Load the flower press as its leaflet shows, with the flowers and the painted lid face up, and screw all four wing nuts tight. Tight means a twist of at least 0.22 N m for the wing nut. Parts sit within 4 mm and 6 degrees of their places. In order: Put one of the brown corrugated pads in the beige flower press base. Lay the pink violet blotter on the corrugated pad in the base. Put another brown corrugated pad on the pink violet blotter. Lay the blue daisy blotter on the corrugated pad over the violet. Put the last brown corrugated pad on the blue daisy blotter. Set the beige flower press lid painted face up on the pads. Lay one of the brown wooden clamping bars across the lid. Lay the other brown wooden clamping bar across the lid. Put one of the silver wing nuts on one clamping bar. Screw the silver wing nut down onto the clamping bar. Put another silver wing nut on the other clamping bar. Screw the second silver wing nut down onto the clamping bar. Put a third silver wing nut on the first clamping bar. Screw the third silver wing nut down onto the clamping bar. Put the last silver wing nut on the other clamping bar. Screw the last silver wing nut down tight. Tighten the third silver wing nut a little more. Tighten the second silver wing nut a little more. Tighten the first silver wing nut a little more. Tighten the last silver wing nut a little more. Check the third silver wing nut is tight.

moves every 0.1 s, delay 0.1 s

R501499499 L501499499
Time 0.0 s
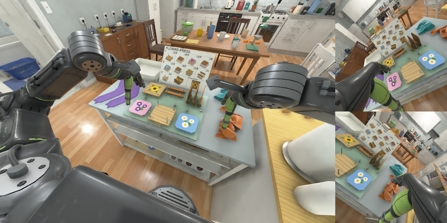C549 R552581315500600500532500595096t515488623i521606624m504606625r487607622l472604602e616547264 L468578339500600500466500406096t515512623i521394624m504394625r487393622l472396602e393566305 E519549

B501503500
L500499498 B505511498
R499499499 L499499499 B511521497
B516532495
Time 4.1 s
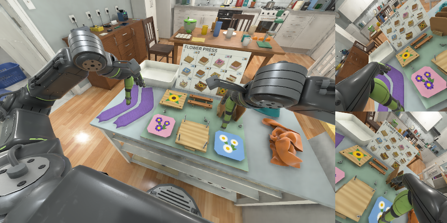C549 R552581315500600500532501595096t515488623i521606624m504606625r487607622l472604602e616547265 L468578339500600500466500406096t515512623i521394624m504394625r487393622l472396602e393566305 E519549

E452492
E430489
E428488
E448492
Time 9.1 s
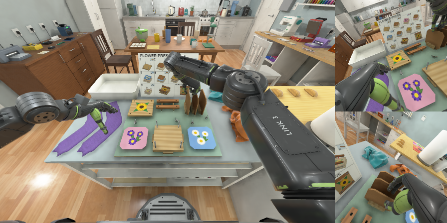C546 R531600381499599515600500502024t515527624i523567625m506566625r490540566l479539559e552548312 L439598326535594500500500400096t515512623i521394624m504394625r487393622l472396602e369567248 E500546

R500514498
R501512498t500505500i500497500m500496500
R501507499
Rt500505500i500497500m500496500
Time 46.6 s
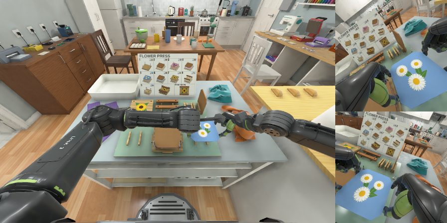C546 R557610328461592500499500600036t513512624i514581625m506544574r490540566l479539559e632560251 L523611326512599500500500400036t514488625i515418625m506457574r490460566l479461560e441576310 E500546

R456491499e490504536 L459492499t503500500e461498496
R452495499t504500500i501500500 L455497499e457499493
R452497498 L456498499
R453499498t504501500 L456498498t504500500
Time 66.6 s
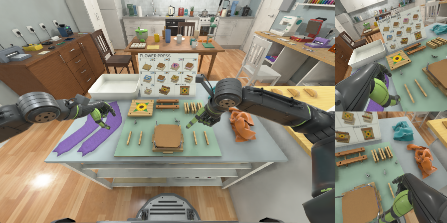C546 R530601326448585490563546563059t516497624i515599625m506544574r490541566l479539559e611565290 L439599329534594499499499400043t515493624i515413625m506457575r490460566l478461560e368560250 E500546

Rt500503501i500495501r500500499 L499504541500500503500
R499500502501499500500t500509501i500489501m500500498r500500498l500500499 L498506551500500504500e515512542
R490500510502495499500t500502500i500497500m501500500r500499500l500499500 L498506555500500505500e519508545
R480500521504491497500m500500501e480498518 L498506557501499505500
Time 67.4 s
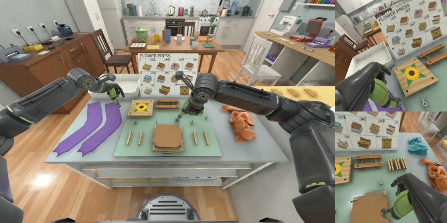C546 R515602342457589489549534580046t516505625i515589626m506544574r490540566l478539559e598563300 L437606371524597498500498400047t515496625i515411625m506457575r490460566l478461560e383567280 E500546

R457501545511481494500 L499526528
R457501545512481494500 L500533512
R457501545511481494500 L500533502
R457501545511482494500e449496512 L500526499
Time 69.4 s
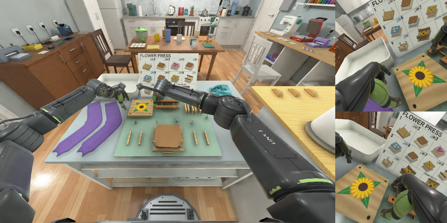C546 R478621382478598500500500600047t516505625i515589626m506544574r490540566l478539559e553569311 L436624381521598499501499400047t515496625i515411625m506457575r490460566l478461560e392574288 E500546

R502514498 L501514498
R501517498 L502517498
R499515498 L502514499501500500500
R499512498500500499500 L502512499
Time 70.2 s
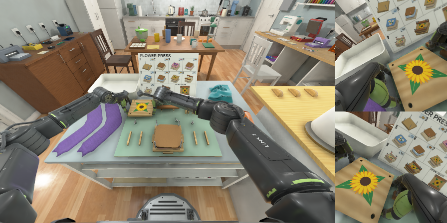C546 R477631381479598500500500600047t516505625i515589626m506544574r490540566l478539559e550574310 L438633381521598500500500400047t515496625i515411625m506457575r490460566l478461560e394579288 E500546

R495497498 L506497499
R496490499 L505490499t501500500
R497481499t501499500 L504481499
R498469498t502499500 L504469499t503501500e498486503
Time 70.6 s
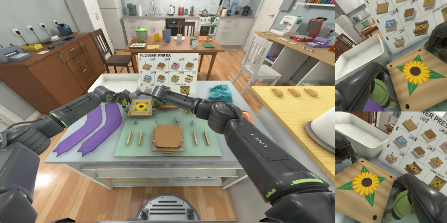C546 R476629381479598500500500600047t513505624i514589625m506544574r490540566l478539559e548574310 L439631381520598500500500400047t512495624i514410625m506457575r490460566l478461560e394578288 E500546

R499461497t503499500 L505461498t504501500i502500501e497482503
R501456495500499501500t504499500i501501500 L506456496t505501500
R504459491e510479504 L510459491
R511470481t504499500e524484502 L517470482t504499500
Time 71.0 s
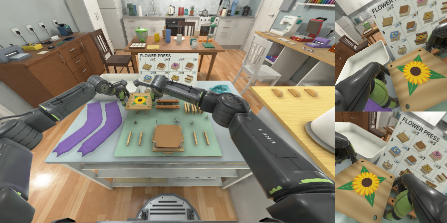C546 R477614380479598500500500600047t513504624i514589625m506544574r490540566l478539559e551567311 L440616380520598500500500400047t513496624i514410626m506457575r490460566l478461560e392572289 E500546

R519483471t505499500 L525484471t502492500i501507500m500500498r500500499l501500499
R524492465i502501500 L530493465t502485500i501514500m500500497r500500497l501500497
R525495464t506499500 L531497465t503482499i502518499m500500497
R525498463 L531498465t503491500i502510500m500500497r500500497l501500497
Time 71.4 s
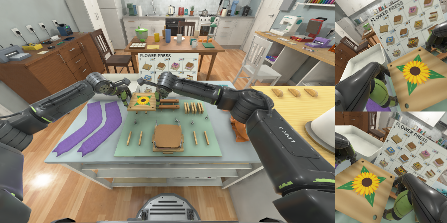C546 R486608369479598500499500600047t514504624i515589625m506544574r490540566l478539559e565563312 L449610369520598501500500400035t512487624i514418626m506456572r490460564l479461558e389570286 E500546

R525498464e534499492 L531499464t503501500i502501500m500500497r500500497l501500498
R524498464t506500500 L531499463t502506501i501495501m500500497l500500498
R525497465 L531499463t503508500i501494500m500500497r500500497l500500498
R525498464 L531499464t503508500i501494500m500500497r500499498l500499499
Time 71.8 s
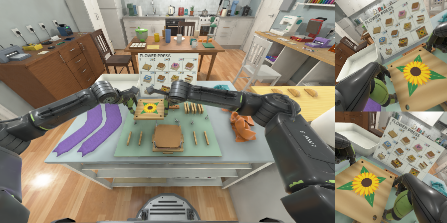C546 R499608353479598500499500600047t515504624i515589625m506544574r490540566l478539559e584564307 L461610352520598501501501400033t512485624i514419626m506456568r490460561l479461555e388572284 E500546

R525498464 L532499464t503507500i501495500m500500499e505501506
R525498464 L531499464i501495500m500500501r499499501l500500501
R525498464i502501500e529497484 L531498464t503505501m500500503r499500502l500500502
R525498464t505500501 L531498464m500500503r500500503
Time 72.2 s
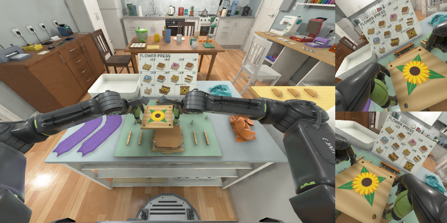C546 R509608340479598500499500600047t515504624i515589625m506544574r490540566l478539559e594564302 L471610340520598501501500400039t511490624i514416626m506456568r490459560l479460555e389572286 E500546

R524499466 L529499465t504504500i501497500m500500503l500500502
R518505473t505499501 L523505472r500500502
R511509481 L516509481i501497500m500500502r500500502l500501502
R503506490 L509507491t504503500
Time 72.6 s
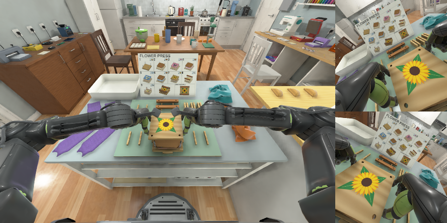C546 R518610328479598500499500600047t515504625i515589625m506544574r490540566l478539559e605564295 L480611327520598500500500400041t511492624i514414626m506456571r490459563l478460557e394575291 E500546

R499501496
Rt501501500i500496501 Lm500500501
Rt500507500i500490501m500500497r500501498l501501498
R498499498t500513500i501484500r500500497 L503498497r500500501
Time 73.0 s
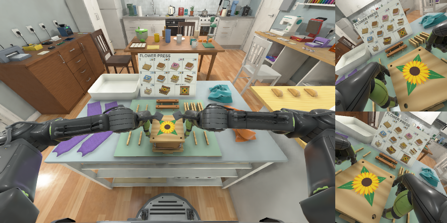C546 R519611327479598499499501600045t514505625i514587626m506544574r490540566l479539559e607565293 L481613326521598500500500400043t511493624i514414626m506457573r490459564l478461558e396577291 E500546

R499502498500499502500m500500497l501501497 L503499496500500501500
R500505498500498504500t502509499i502493499m500500497r500500497 L504500496500499503500
R499507498t501500499i501501500m500500497r500500497l500500498 L504503498
R498508498t501496500i501504501m500500497r500500497l500500498 L503506499500499501500
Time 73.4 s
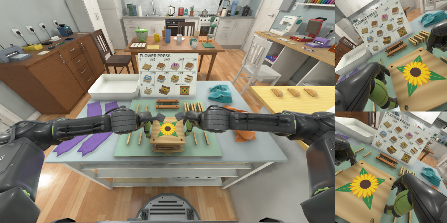C546 R520614327476597499499501600030t514517624i514579625m506544569r491540562l479540556e609567291 L482614325518598500501500400045t511495624i514413625m506457573r490459565l478461558e397577293 E500546

R497509498t501493500i501505500m500500497r500500497l500500498 L502509499
R497511498t502493500i502505500r499501498l500501498 L501511498l501500501
R498516498t502494500m500501500r499502500l500501500 L501516499
R498518499i501503500m500500502r500501502l500500502e500508499 L502519499
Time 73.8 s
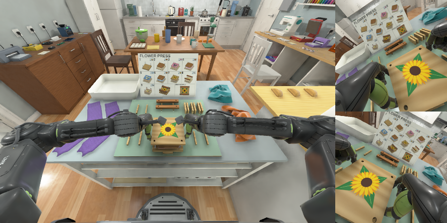C546 R520619327476597499498501600040t514509624i514585625m506544567r490541559l479541554e609570291 L482619325517598500502500400046t513495624i514412625m506457573r490459565l479461559e398580292 E500546

R498517499t501497500i501502500m500500503r500500503e499505500 L502517499
R499513498m500499503l500499502e500506499 L501514499
R499507498i501501500m500500503r500500502l500499502e498504500 L501508498
Rt500499500r500500502 L501503498t501500500
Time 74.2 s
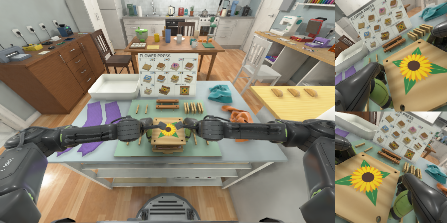C546 R519624327475597499498501600044t515507624i514587625m506543570r490541562l478540556e608572290 L482624325518598500502500400046t515495624i514411625m506457573r490459565l479461559e398583291 E500546

Rt500498500i501502500m500500504r500499503l501499503
Rr500500502l501500502
R500499499i501502500r500500502 L500499499
R506497499l500500501 L494497499
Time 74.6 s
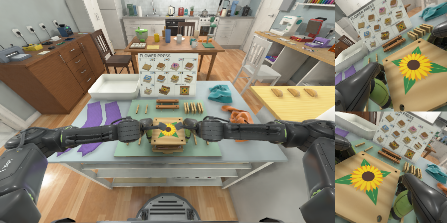C546 R519625327475597499498501600046t515505624i515589625m506543574r490540565l479539559e608573290 L482625325518598500502500400046t515495624i514411625m506457573r490459565l479461559e398583290 E500546

R513491499 L487492499e488490494
R516478499 L484479499t500501500i500499500m500500502r500501501l500500501e485481495
R517465499 L483466499i500499500e485478495
R522457500 L478459499m500500501e480476490
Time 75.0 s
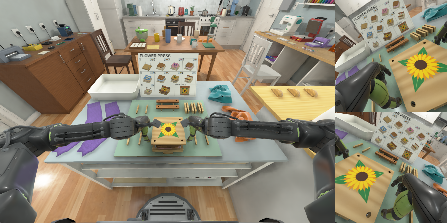C546 R526616327475597499498500600047t515505624i515590625m506543574r490540566l479539560e614567286 L476616325518598500502500400046t515495624i515411625m506457574r490460566l479461560e392576288 E500546

R526458500 L473459499
R524466499 L475466499
R519476499 L480477499
R511487499 L489488500
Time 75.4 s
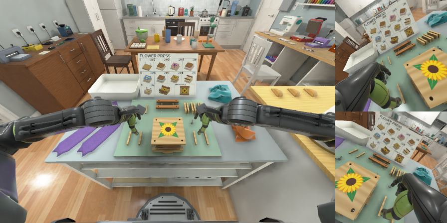C546 R536602327476597499498500600047t515505624i515590625m506543574r490540566l479539560e622559277 L466603325517599500502500400047t515495624i515411625m506457574r490460566l479461560e384568282 E500546

hold
hold
hold
R500499499
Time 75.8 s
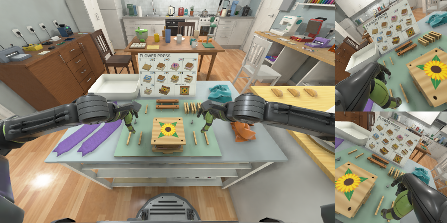C546 R537601327476597499498501600047t515505624i515590625m506543574r490540566l479539560e622558276 L465602326517599500502500400047t515495624i515411625m506457574r490460566l479461560e383567281 E500546

hold
L499499499
R499500499 L498499499
hold
hold
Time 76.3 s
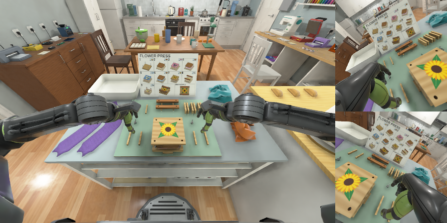C546 R536601327476597499498501600047t515505624i515590625m506543574r490540566l479539560e622559277 L464602326517599500502500400047t515495624i515411625m506457574r490460566l479461560e383567281 E500546

hold
R488505498500500499500 L512506498500500499500
R476512498 L524513498500500498500
R472516498500501498500 L529517499500500497500
R474517497501501498500 L528518499
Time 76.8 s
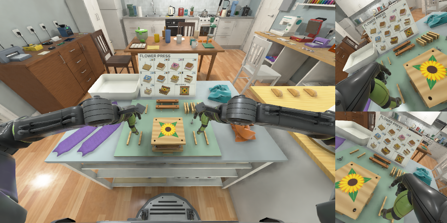C546 R530605327477597499498501600047t515505624i515590625m506543574r490540566l479539560e616561285 L471606325519598500502500400047t515495624i515411625m506457574r490460566l479461560e388572286 E500546

R479518497e481509519 L521519498500501498500
R487517498 L513517497
R494510498500500500500 L506510498
hold
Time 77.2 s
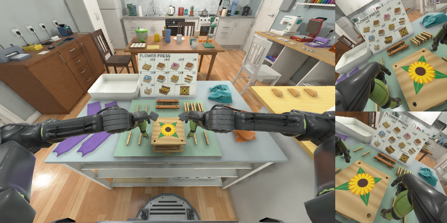C546 R522612326478598499499500600047t515505624i515590625m506543574r490540566l479539560e610565290 L479614324521598499501499400047t515495624i515411625m506457574r490460566l479461560e393577289 E500546

hold
hold
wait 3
L500498500
hold
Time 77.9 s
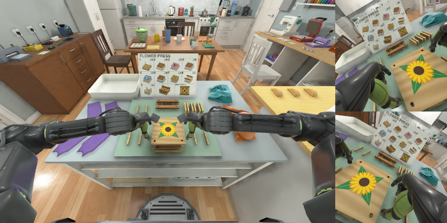C546 R522613326478598499498500600047t515505624i515590625m506543574r490540566l479539560e610565290 L479614325522598500501499400047t515495624i515411625m506457574r490460566l479461560e393577289 E500546

L500499499
hold
R500500499 L500500499
R499503500 L501503499
R498507500 L503506499501499501500e503501503
R496505499 L505505499
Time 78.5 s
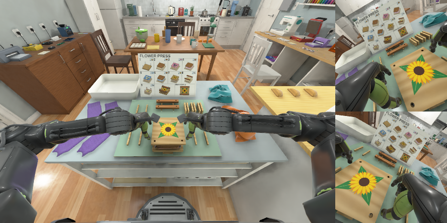C546 R522613326478598499499500600047t515505624i515590625m506543574r490540566l479539560e610566290 L479614325522598500501499400047t515495624i515411625m506457574r490460566l479461560e393577289 E500546

R494501499 L505501499
R493499499 L506499499
R494499499 L506498499
R496497499i500499500 L504496499
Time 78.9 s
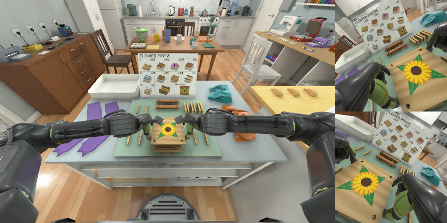C546 R520615326479598499499500600047t513505624i515590625m506543574r490540566l479539560e608567292 L482616325521598500502500400047t513496624i514411625m506457574r490460566l479461560e396578291 E500546

R497494499 L502494500
R496494501500500500500 L501495502500501499500t504500500i502500500
R495496502t504499501 L500497503t505500501
R495498501500500500500i502499501 L500498502
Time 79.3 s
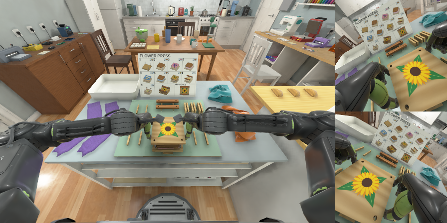C546 R519614327479598499499501600047t512505624i514589625m506543574r490540566l479539560e607566293 L482615326521598500502500400047t512495624i514411625m506457574r490460566l479461560e396577291 E500546

Rt505500500 Lt506501501i502500500
Rt506500500
R498498498 Lt507500500i502499500
Rt507500500i503499500 Lt507500500
R498499498t507500500 L503499499500501499500t508500500i503499501
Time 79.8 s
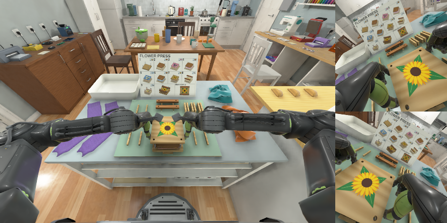C546 R519614327479598499500501600047t513504624i514589626m506543574r490540566l479539560e606566293 L481615326521598500501500400047t513496625i515411625m506457574r490460566l479461560e395577291 E500546

R498500498 L503501499t508500500
R497501498t507500500 L503502498t508500500
R497501498t507500500 L503502498t508500500
R497502498 L504502498i502500500
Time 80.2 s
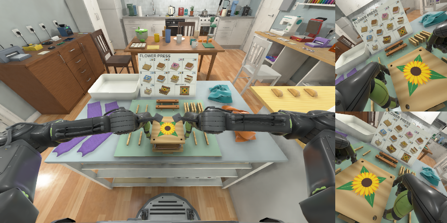C546 R519615327479598499500501600047t514504624i515589625m506543574r490540566l479539560e607567293 L481616326521598500501500400047t514496624i515410626m506457574r490460566l479461560e395578290 E500546

R497502498500500500500t508500500 L504502499t508500500
R496502498 L504501499i501500499
L503500498
hold
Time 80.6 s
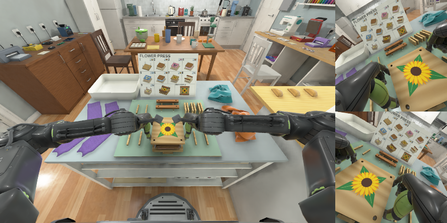C546 R520616327480598499500501600047t514504624i515589625m506543574r490540566l479539560e606568293 L481617326521598500501500400047t514496624i515411625m506457574r490460566l479461560e395578290 E500546

Ri502500501 Lt509499500i501499500
R500499499500500500500t509500501 L500499499500500500500
hold
Lt508500500
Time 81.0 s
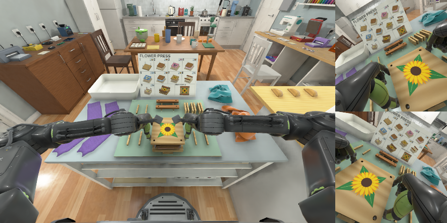C546 R520616327480598499500501600048t516504624i516589626m506543574r490540566l479539560e607568293 L481617326521598499501499400047t516495624i516411625m506457574r490460566l479461560e395578290 E500546

Rt507501500
Rt506501500 Lt507500500
R498499499 L502499499t506500500
R498501499 L503501499i500500501
R498503498i500499499 L503503499t505500501i499500501
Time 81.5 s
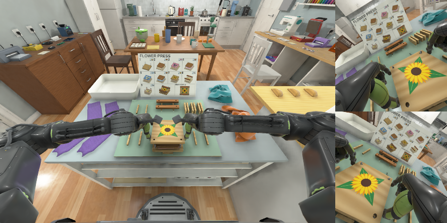C546 R520616327480598499500501600047t516504625i516589626m506543574r490540566l479539560e607568293 L481618326521598500500499400047t516496624i516410625m506457574r490460566l479461560e395579290 E500546

R498504498t505500500i499499499 L503504499
R498505499 L502505499t505499500
R498506499 L502506498
R498505499 L502505499t505498500
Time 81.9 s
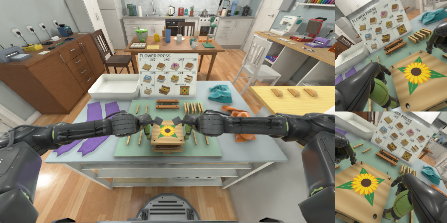C546 R520619327480598499500501600047t515504625i515588625m506543574r490540566l479539560e607569293 L481620326521598499500499400048t515496624i515410626m506457574r490460566l479461560e395580289 E500546

Ri499501500 L502502499
Rt505501499 Lt504498500i500500499
Ri500501500
hold
R499501499t505501500 L502501499i501500500
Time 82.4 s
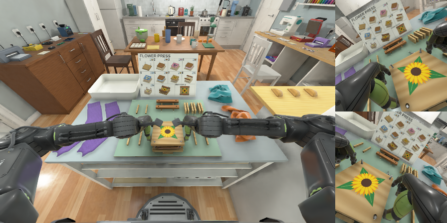C546 R520620327480598499500501600047t515504624i515589625m506543574r490540566l479539560e606570293 L481621326521598500500499400047t515496624i514410625m506457574r490460566l479461560e395580289 E500546

R499504499t504501500 L501504499t504498501i501501500
R499506499 L501507499
R498507499t503501501 L501507499
R498507499 L502507499
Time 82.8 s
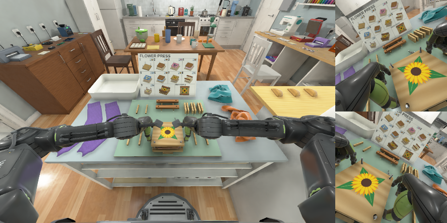C546 R520622327480598499500501600047t515505623i515590625m506543574r490540566l479539560e606572292 L481624326521598500501499400047t515496625i515411625m506457574r490460566l479461560e395582289 E500546

R499507499 L502507499
R499506499 L502506499
Lt504499500
hold
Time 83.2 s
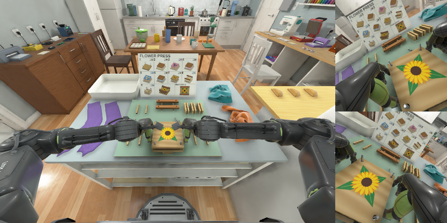C546 R520625327480598499500501600047t514505624i515590625m506543574r490540566l479539560e606573292 L481626326521598500501499400046t515495625i515411625m506457574r490460566l479461560e395583288 E500546

hold
R505495499i501499501 L494495499i501500501
R512489499 L487489499t504500500
R516475499i500499500 L485475499t502500500i500500501
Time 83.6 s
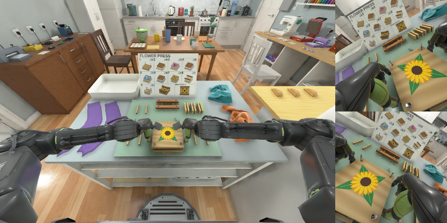C546 R522623327480598499500501600046t517505624i516589626m506543574r490540566l479539560e608572290 L479625326521598500501499400046t518494625i516411626m506457574r490460566l479461560e393582286 E500546

R516463498t499499500e515476491 L484463498t498501500i499500500e486476496
R521457499t498499500e519472486 L479457499t497501500
R526458499i500501500e521473480 L474458499
R524467499t498500500e520481479 L476466498
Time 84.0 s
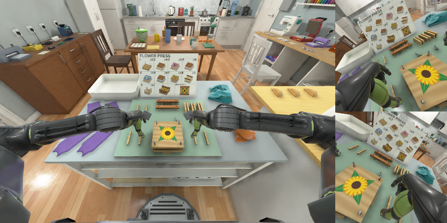C546 R531607327480598499500501600047t516504624i515589625m506543574r490540566l479539560e616561284 L470608326521598500501500400046t516495625i515411626m506457574r490460566l479461560e385571283 E500546

R519477499 L481477499
R511488499 L489488499
L496496500
hold
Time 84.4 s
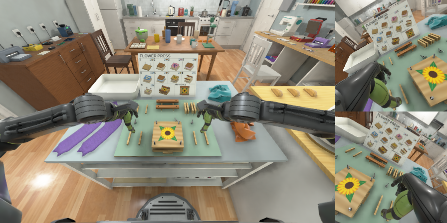C546 R536601327480598499500501600047t515504624i515589625m506543574r490540566l479539560e620558279 L464602327521598500501500400046t515495625i515411626m506457574r490460566l479461560e382567279 E500546

hold
hold
hold
L500499498
hold
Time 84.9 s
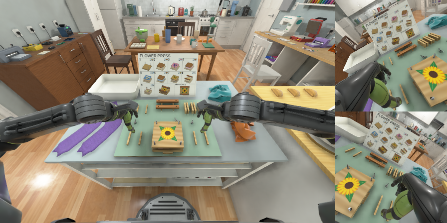C546 R536601327480598499500501600047t515504624i515589625m506543574r490540566l479539560e620558279 L464602326520598500501500400046t515495625i515411626m506457574r490460566l479461560e381567279 E500546

hold
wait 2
Re500502500 Le500502501
R500498499 L500498499
Re500507501 Le501507502
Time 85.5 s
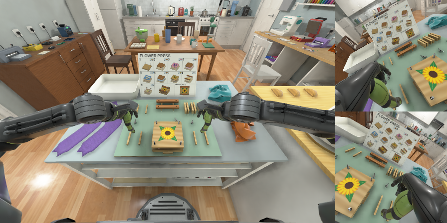C546 R536600327480598499500501600047t515505624i515589625m506543574r490540566l479539560e620557279 L464601326520598499501499400046t515495625i515411626m506457574r490460566l479461560e381566279 E500546

Re499509501 L501497499e502508504
Re499511501 Le501510504
Re499510501 Le502511504
Re499509501 Le501510504
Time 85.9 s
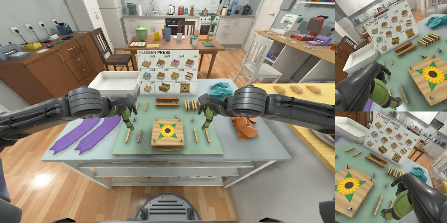C546 R536594327480598499500501600047t515505624i515589625m506543574r490540566l479539560e620555280 L464595326520598500501500400046t515495625i515411626m506457574r490460566l479461560e382564280 E500546

R500499500e499510501 Le502510504
Re498512502 Le502511504
Re498511502 Le502510504
Re498509501 Le502508502
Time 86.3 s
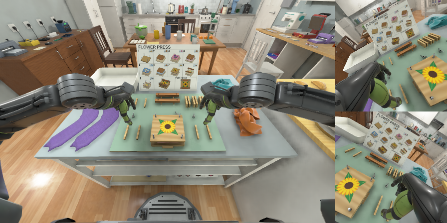C546 R536585327480598499500501600047t515505624i515589625m506543574r490540566l479539560e619552280 L464586326520598500501500400046t515495625i515411626m506457574r490460566l479461560e383560282 E500546

Re499507501 L500499498e501507502
R500499499e500505500 Le501506501
L500500499
hold
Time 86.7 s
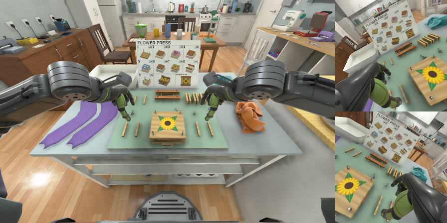C546 R536580327480598499500501600047t515505624i515589625m506543574r490540566l479539560e619548281 L464581326520598500501500400046t515495625i515411626m506457574r490460566l479461560e384557283 E500546

hold
hold
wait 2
Lt500501500i500499500m500500501
Lt500504500i502495500m499499511
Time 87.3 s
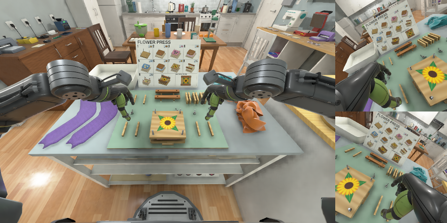C546 R536580327480598499500501600047t515505624i515589625m506543574r490540566l479539560e619548281 L464581326520598500501500400047t515495625i515411626m506457574r490460566l479461560e384557283 E500546

Lt500510500i505490500m499487534
Lt500514499i506489500m499456547
Lt500513498i506489498m501442537
Lm501452516
